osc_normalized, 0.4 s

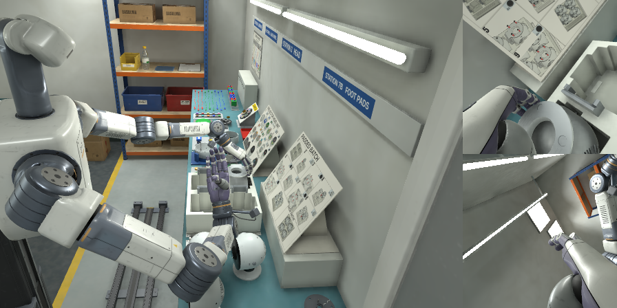R 500 25 436, -31 5 95, 41 91 8, 96, tips 15 -37 106, 21 130 107, 4 130 108, -12 131 104, -30 124 84. L 721 353 165, 5 -2 -100, -79 61 -5, 96, tips 9 14 121, 21 -103 124, 4 -104 125, -13 -99 122, -28 -113 96. Base. Camera 204 -817 929, 34 82 -47, 93 -36 4

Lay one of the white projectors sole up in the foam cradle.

[0.000, 0.000, 0.000, 0.000, 0.000, 0.000, -1.00, 0.000, 0.000, 0.000, 0.000, 0.000, 0.000, 0.000, 0.000, 0.000, 0.000, 0.000, 0.000, 0.000, 0.000, 0.000, 0.004, -0.006, 0.002, 0.010, 0.041, -0.002, -0.83, 0.000, 0.000, 0.000, -0.001, 0.024, 0.012, 0.001, 0.003, 0.008, 0.002, 0.008, 0.003, 0.000, 0.000, 0.000, 0.000, 0.000, 0.000]
